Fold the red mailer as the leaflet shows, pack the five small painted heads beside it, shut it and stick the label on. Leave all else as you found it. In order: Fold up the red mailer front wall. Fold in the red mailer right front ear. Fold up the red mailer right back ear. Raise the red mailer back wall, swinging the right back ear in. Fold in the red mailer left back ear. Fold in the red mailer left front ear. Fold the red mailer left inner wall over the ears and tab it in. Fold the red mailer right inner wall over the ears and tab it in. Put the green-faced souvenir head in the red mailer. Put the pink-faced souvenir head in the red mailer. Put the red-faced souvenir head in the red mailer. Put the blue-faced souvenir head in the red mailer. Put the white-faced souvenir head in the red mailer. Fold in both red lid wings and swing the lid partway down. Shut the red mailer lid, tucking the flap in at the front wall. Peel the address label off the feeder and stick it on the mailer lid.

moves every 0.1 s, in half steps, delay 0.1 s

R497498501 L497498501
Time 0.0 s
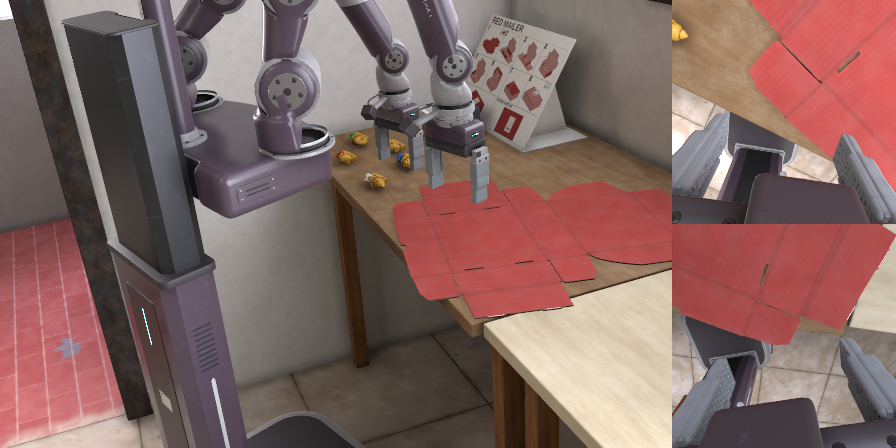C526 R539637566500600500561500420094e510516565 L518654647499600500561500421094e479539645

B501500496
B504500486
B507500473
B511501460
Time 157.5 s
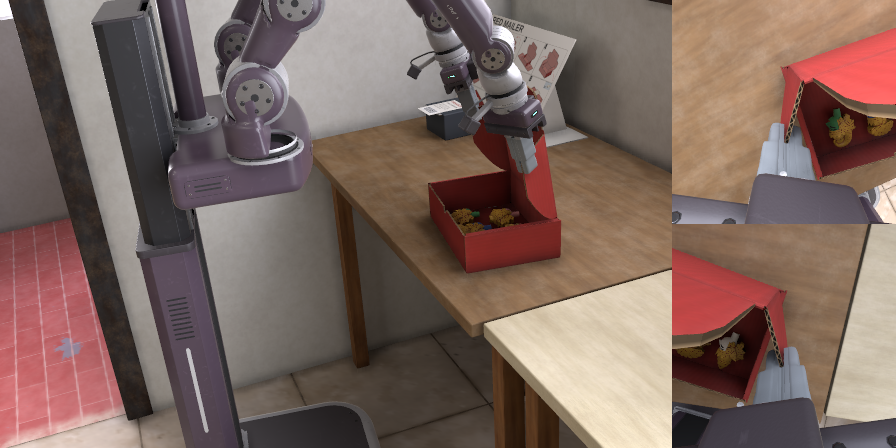C526 R572633576526596510560492420002e512525568 L559635649528596498468507405002e499525654

R486500518504534500500 L493500480494468498500
R491500518504534500500 L495498479493468497500
R491500518506532500500 L495498479493468497500
R490500520507532498500 L497500480493468497500
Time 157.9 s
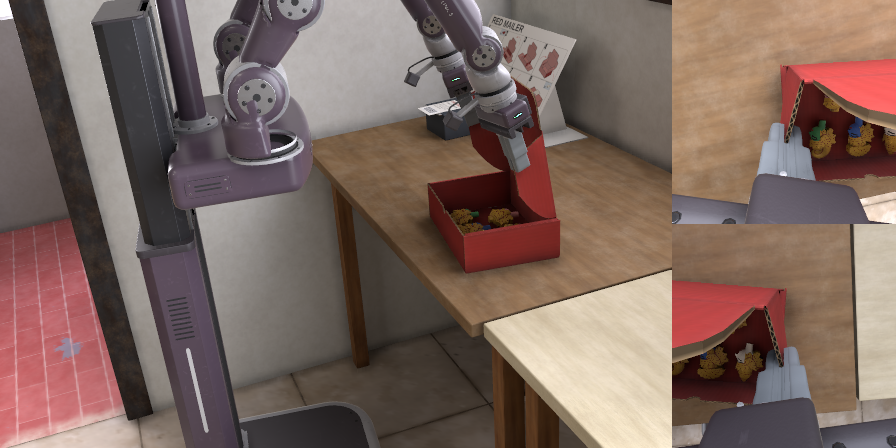C526 R569634580529596507536496407002e511523571 L558635645529596501494503400002e498525650

R490500520507532498500 L497500480492468499500
R493500519509530499500 L497498481492470499500
R495500513506518500500 L495498485494482498500
R497500507 L497498492496494499500
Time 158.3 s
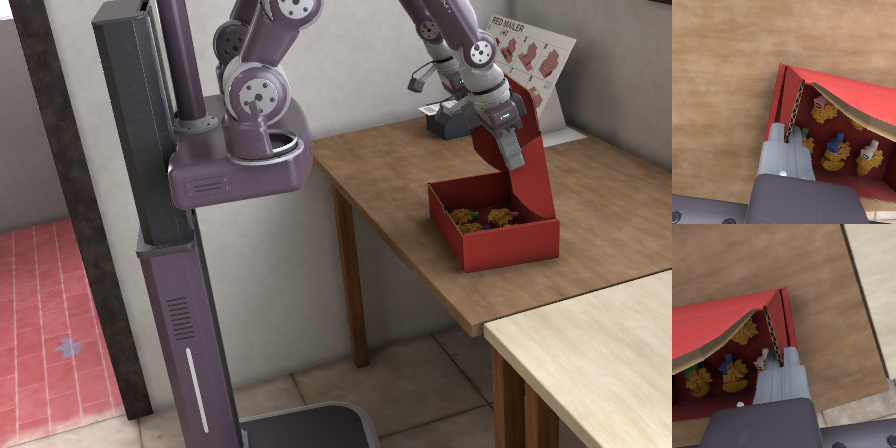C526 R568634582530595504515500401002e510523573 L558635642530595504517499401002e497526647

hold
hold
R492504503502500494500 L493502497494504493500
R488508502502498490500 L488506497488506487500
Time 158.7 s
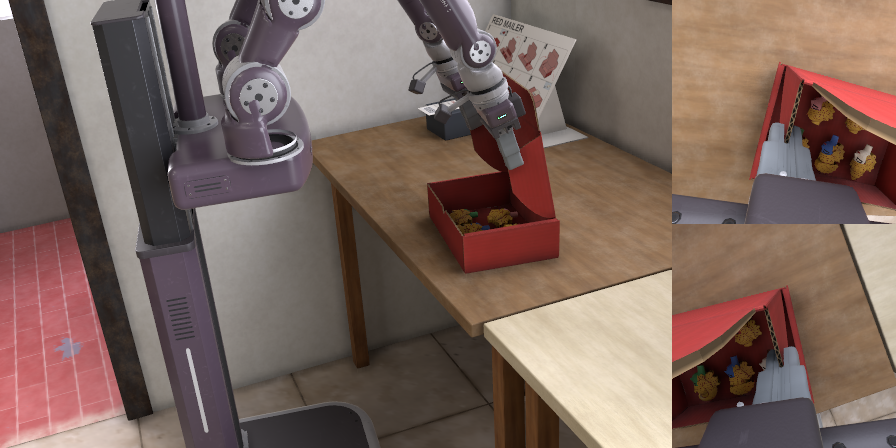C526 R568634583530595504509502400002e510523574 L558635641530595505523498403002e497526647

R487508501502498490500 L484508496484508485500
R486508503503500493500 L483508495484506487500
R490506504504502495500 L487506495488502491500
R494502504503502499500
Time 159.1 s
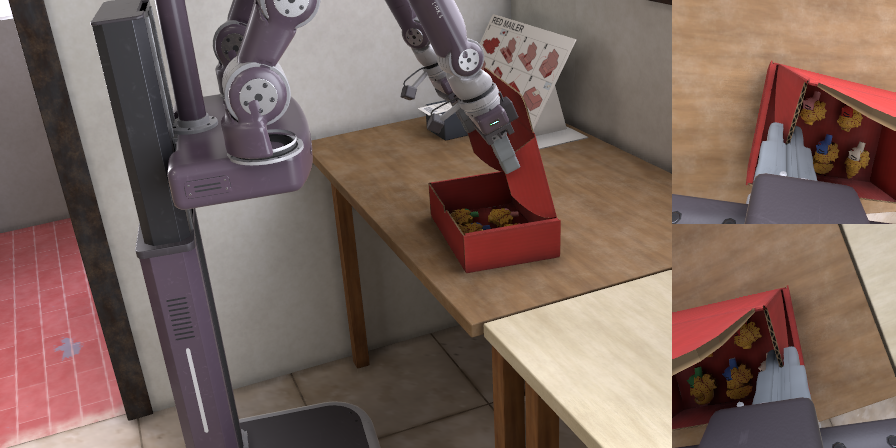C526 R566636583538592506511502401002e509523573 L556637641539592496517488402004e495525649

hold
hold
R491504507504502495500 L488506493495500491510
R483512506503502486500e505502504 L477514493494502476507e476516501
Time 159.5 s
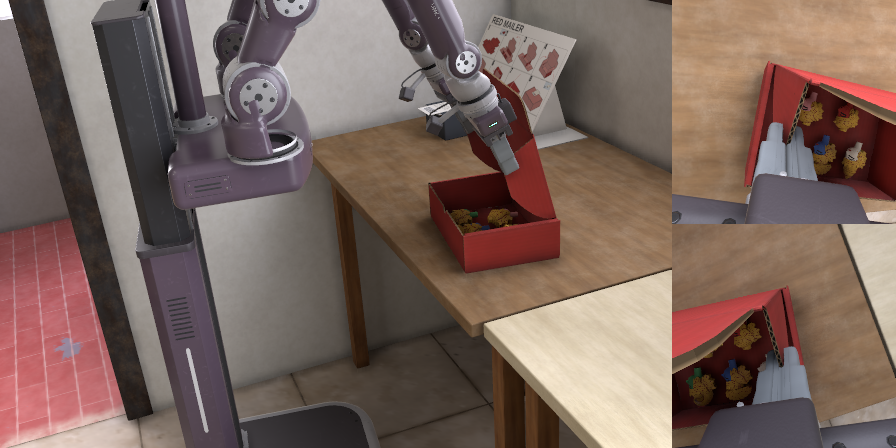C526 R566636583538592506511502401002e509523573 L556637641541591495516487402005e495526650

R478514506505502483500e504506506 L473516492499500470500e484516492
R481512505503500486500e504506501 L483512495510494474500e494516476
R487510501502498490500 L489510496518490477500
R489510500501498492500 L490510498521488478500
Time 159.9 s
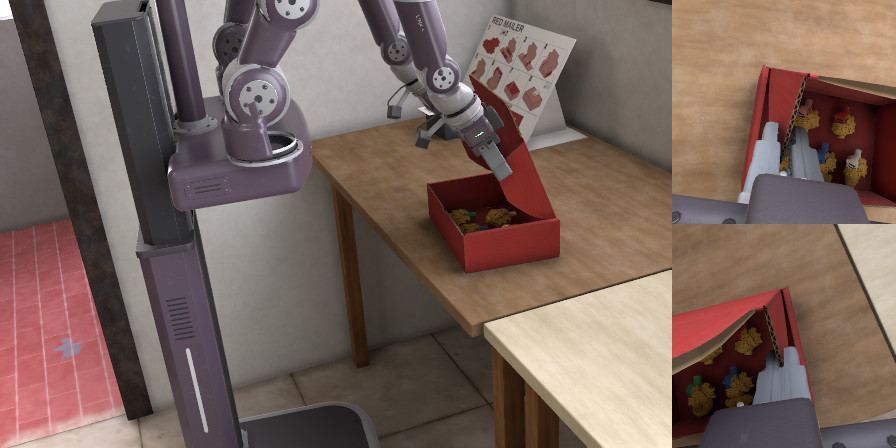C526 R562638583549587508510503401002e509524574 L553640639556582496514486402012e491529648

R487512499502500490500 L486514497518488477500
R483516500501500486500 L482518497514492471500
R481518499500500483500 L480520496510498465500
R481520499501498481500 L483524495508502464500
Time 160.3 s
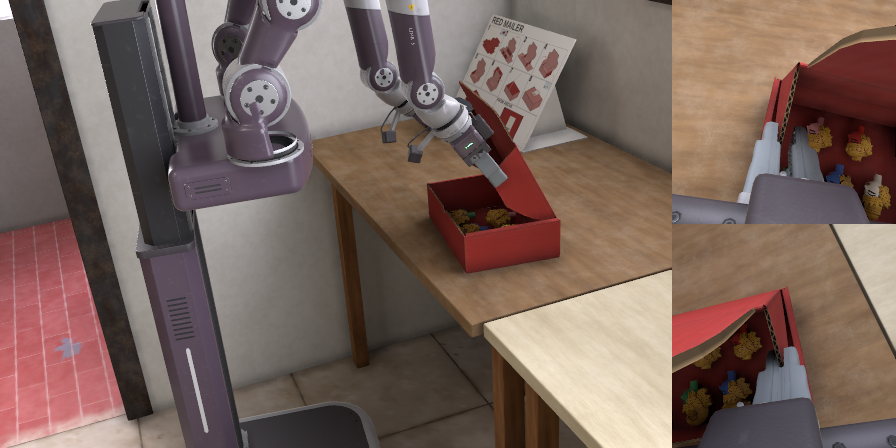C526 R560641582558581509511503401002e511527574 L550643640571570513521497402012e493535638

R484522498501498481500 L485524494505502465500
R484522498503498482500 L485526494505502465500
R484522498503498482500 L484526496506504464500
R486524499501498481500 L484526496506504464500
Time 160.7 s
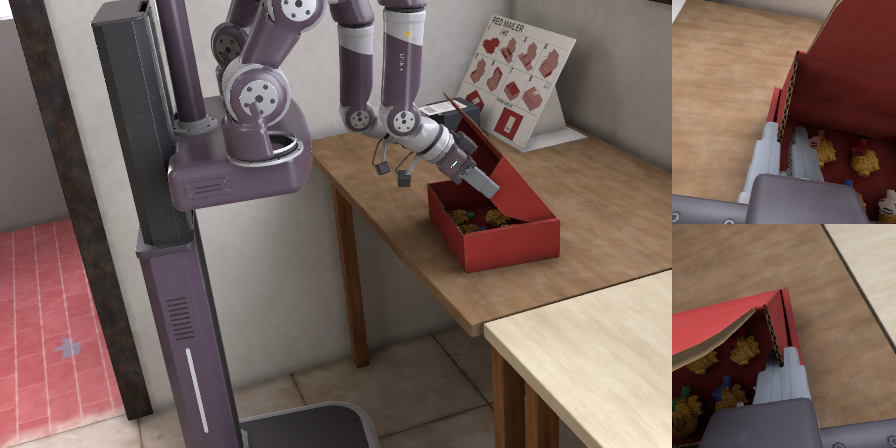C526 R557646582570571510512503401002e517536575 L547648639587547516519498402012e496551630

R487524499501496481500 L486528497508504464500
R487526499501496481500 L488528497508504464500
R490520498501498486500 L488522497504502474500
Re488520497 L493510497501502487500
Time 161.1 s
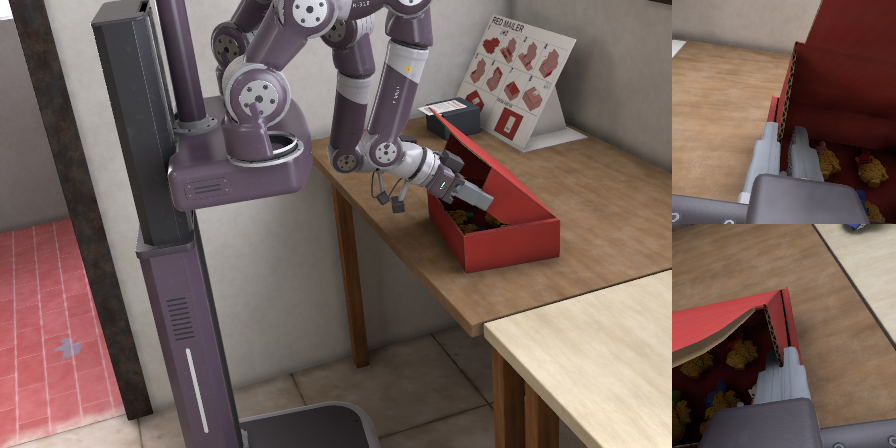C526 R554651581580558513514502401002e523551576 L545653639596521516517501401012e497573624

R496502500 L494502498
R497500501499500502500
hold
R499500502 L500500500
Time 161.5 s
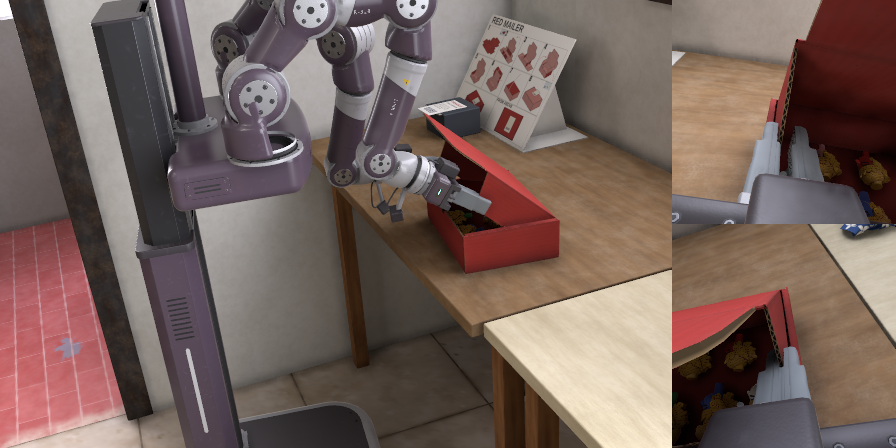C526 R554652581582555513515502401002e522554576 L544655639597516516516500401012e496578624

L500500500500500500488
hold
hold
hold
hold
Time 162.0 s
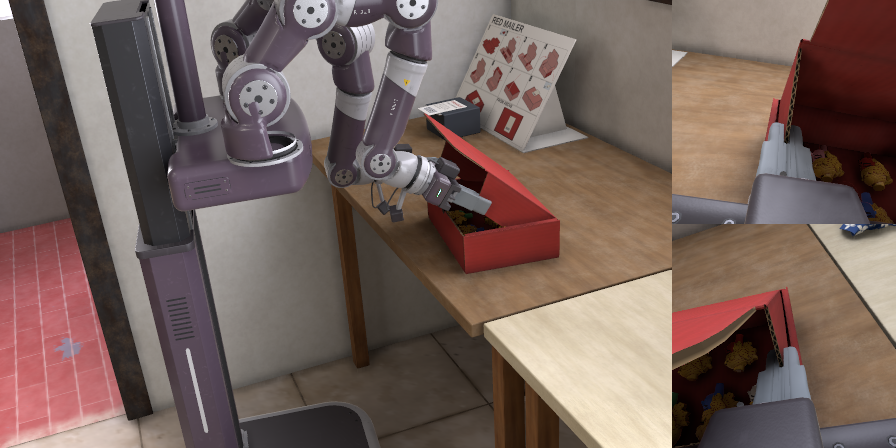C526 R554652581582555513514502401002e522554576 L544655640597516517517500401003e496578624

hold
R499500504499498502534
hold
Re490494503
hold
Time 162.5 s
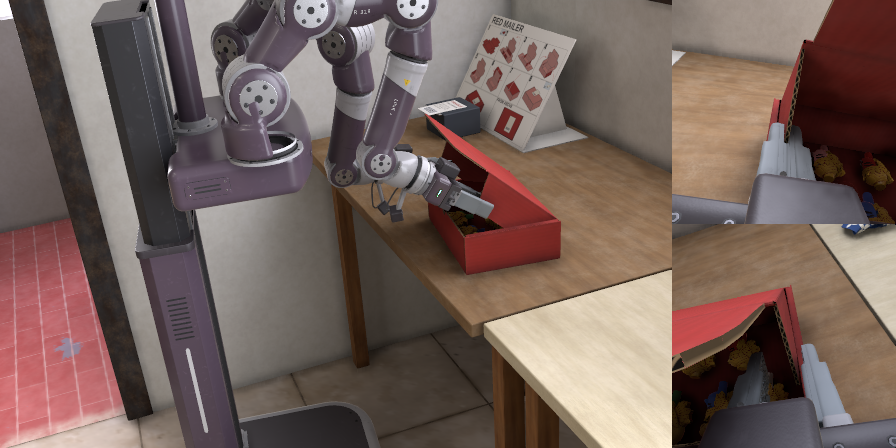C526 R554653581582556513515502401036e522554576 L544655639597516516516500401002e496578623

R486500499
R465504495498500499500
R454508492498498499500
R450510491498498499500
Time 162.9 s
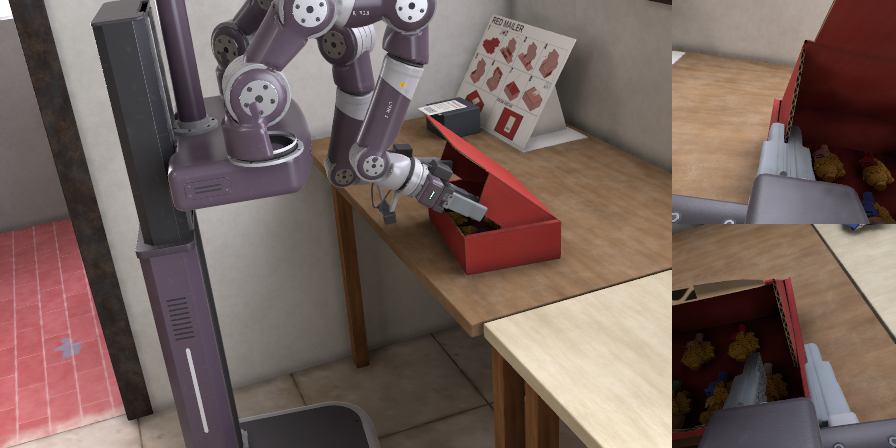C526 R550653580582556513515501401036e522555576 L544655639597516516516500401002e496578624

R463504474493496506500
R485492445485490516500
R500484429481486520500
R505480429480484522500
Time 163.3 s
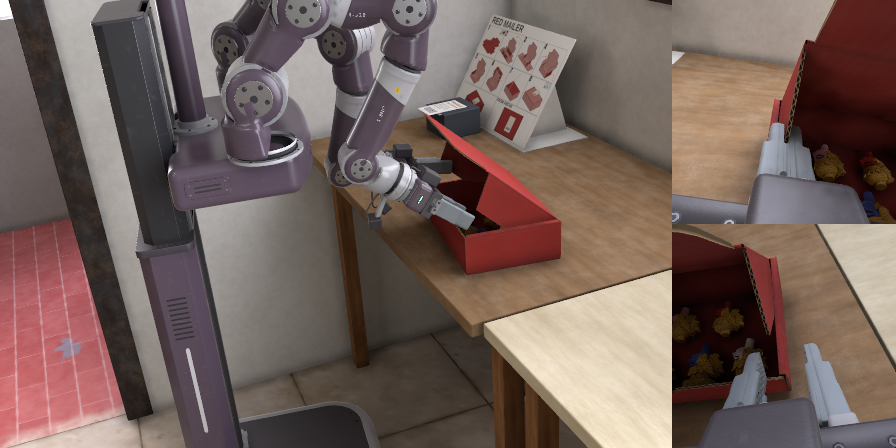C526 R543653571577563513521495402036e522555567 L544655639597516516516500401002e496578624

R506476442480482522500
R505468459479478520500
R507464472481478516540
R505466487484482513540
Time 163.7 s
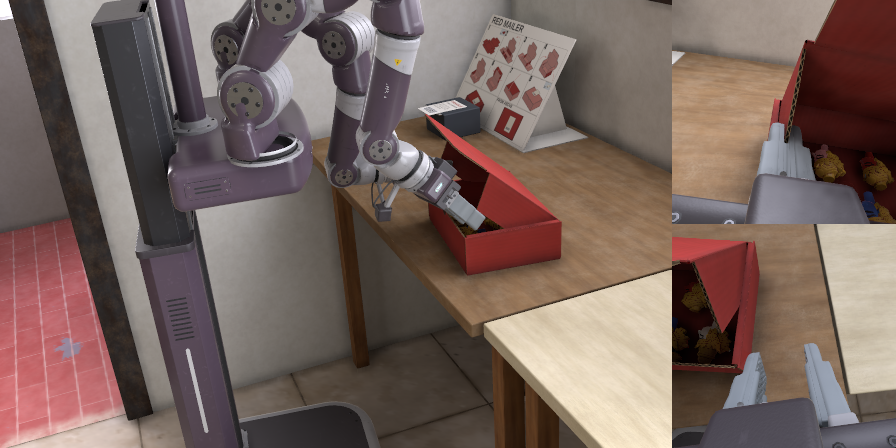C526 R545648560565575513537484408036e514538551 L544655639597516516516500401002e496578624

R506470496487484510540
R505472498488484508523
R504472500486486509500
R504472501481490510500
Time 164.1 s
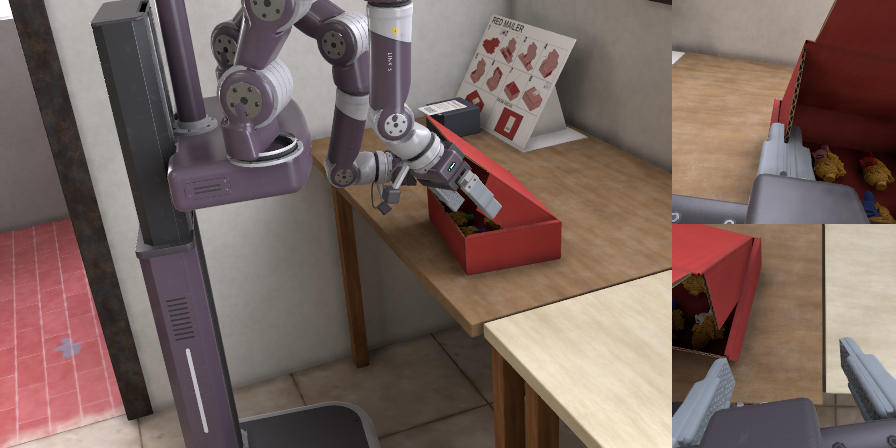C526 R546642558558580513548479415094e508527552 L544655639597516516516501401002e496578624

R504472501479494509500
R503474503479494509500
R503474503479492509500
R503474503484490509500
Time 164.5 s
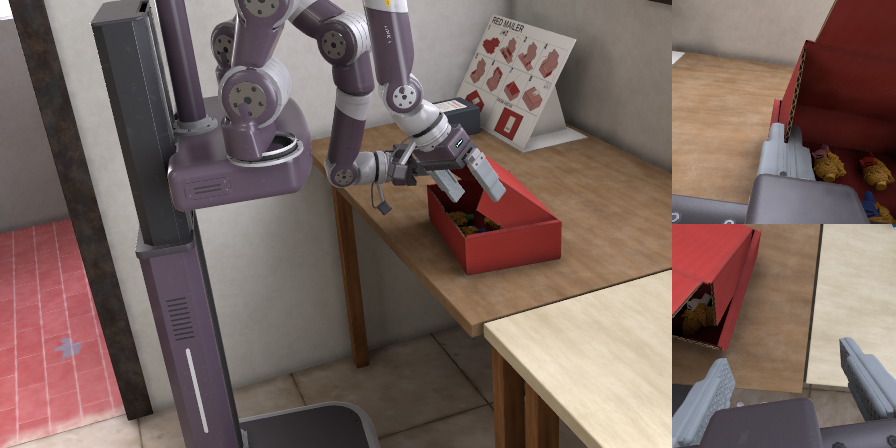C526 R547636558551586502556469423094e502520558 L544655639597516516516501401002e496578624

R504474501487488510500
R504474501487488510500
R504472501490486509500
R503472503492484510500
